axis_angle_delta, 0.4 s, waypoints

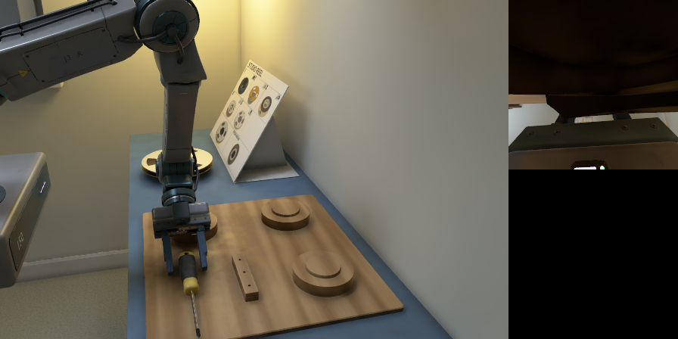R 429 -28 824, -1 -83 -56, 100 -2 1, 52. Base. Camera 379 -727 1320, 23 89 -40, 97 -25 0

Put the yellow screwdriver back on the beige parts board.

position: 0.0 0.0 0.4; rotation: 0.99 -0.13 0.00 0.3; gripper: 5.2
base: 0.0 0.0 0.0
